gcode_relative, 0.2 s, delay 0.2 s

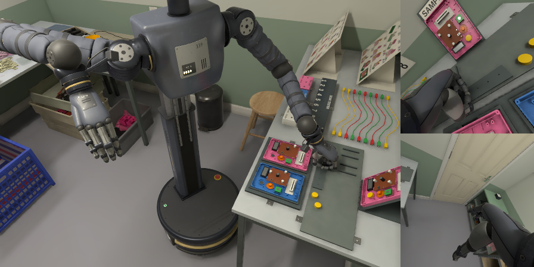R 330 -370 1266, 0 0 -100, 100 0 0, 96, tips 15 -12 123, 21 106 124, 4 106 125, -13 107 122, -28 104 102. L 488 364 809, -1 0 -100, -84 -54 1, 0, tips 18 -35 105, 19 -56 107, 6 -43 71, -10 -40 63, -21 -40 57. Base. Camera 900 -399 1740, -65 33 -68, 51 86 -7

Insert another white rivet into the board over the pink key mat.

T2 G91 G1 X-7.9 Y-3.6 Z21.3 A0.0 B0.0 C1.5 S0.4
T2 M100 (middle) 0.1 -0.1 -2.7
T2 M100 (ring) 0.1 -1.0 -2.4
T2 M100 (little) 0.1 -0.2 -0.9
